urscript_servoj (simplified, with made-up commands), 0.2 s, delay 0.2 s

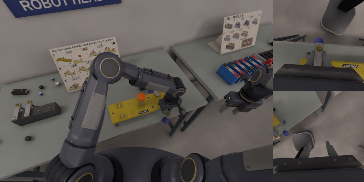R joints 17 3 -13 110 -20 58 -16, 325 -421 1068, 0 0 -100, -10 -100 0, 50. L joints -28 68 30 83 -49 61 -81, 384 -165 938, -1 0 -100, -34 94 0, 25. Torso joints 590. Base. Head 1 54. Camera 46 0 1594, 59 2 -81, 3 -100 0
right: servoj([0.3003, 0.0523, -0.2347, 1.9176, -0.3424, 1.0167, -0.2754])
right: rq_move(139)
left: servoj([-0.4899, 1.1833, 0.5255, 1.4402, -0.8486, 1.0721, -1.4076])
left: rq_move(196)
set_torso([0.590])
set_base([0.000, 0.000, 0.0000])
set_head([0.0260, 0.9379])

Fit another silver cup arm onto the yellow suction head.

left: servoj([-0.4900, 1.1835, 0.5259, 1.4390, -0.8476, 1.0741, -1.4085])
left: rq_move(164)
